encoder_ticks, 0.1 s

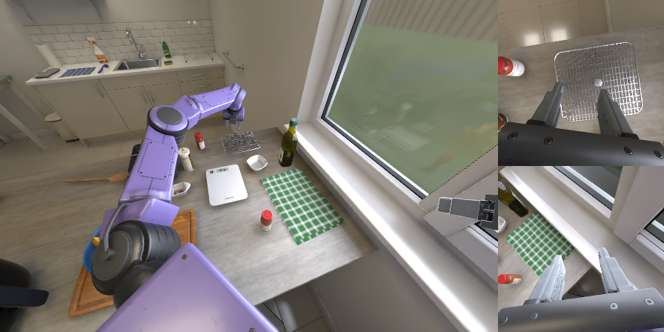R joints 106 63 109 125 58 99 12, 481 -167 370, 60 24 -76, 37 -93 0, 50. L joints 112 48 47 49 77 78 15, 648 579 171, 23 33 -91, 63 -77 -12, 50. Torso joints 827. Base. Head 38 46. Camera 113 50 644, 54 43 -72, 62 -78 0
3252,2765,3283,3470,2704,3175,2190,50,3321,2592,2585,2609,2921,2933,2224,50,827,0,0,2048,2484,2571

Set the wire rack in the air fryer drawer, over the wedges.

3252,2765,3283,3470,2705,3175,2189,50,3284,2564,2607,2581,2910,2866,2379,50,827,0,0,2048,2483,2571
